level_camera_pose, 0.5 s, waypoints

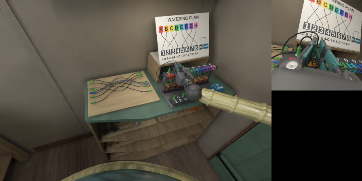R 268 443 671, -13 -1 99, 99 1 13, 10. Base. Camera 1522, 0 70 72, 100 0 0
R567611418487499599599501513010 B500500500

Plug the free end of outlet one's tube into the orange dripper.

R567613418487500599599501513000
